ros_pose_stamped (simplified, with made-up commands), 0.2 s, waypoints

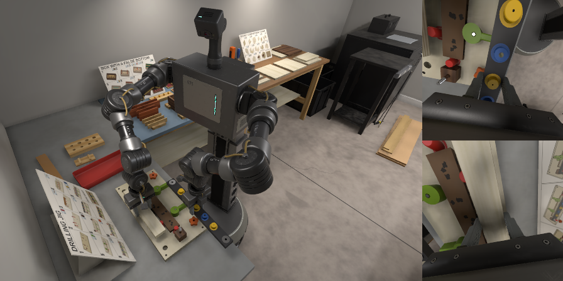R 539 19 60, -1 0 -100, 98 -20 -1, 48. L 403 201 82, 0 0 -100, -98 20 0, 40. Base. Camera 865 589 948, -63 -45 -63, -61 79 4
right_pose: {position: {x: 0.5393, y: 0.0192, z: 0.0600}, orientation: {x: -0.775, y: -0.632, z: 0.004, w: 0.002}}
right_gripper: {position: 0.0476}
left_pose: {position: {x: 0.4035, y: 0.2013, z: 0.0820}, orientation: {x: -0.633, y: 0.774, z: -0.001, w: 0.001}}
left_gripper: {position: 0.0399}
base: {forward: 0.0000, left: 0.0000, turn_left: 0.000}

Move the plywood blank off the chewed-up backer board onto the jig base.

right_pose: {position: {x: 0.5467, y: 0.0182, z: 0.0322}, orientation: {x: -0.772, y: -0.635, z: -0.002, w: -0.002}}
right_gripper: {position: 0.0377}
left_pose: {position: {x: 0.4029, y: 0.2012, z: 0.0842}, orientation: {x: -0.633, y: 0.774, z: 0.000, w: 0.002}}
left_gripper: {position: 0.0298}
base: {forward: 0.0002, left: 0.0000, turn_left: 0.000}
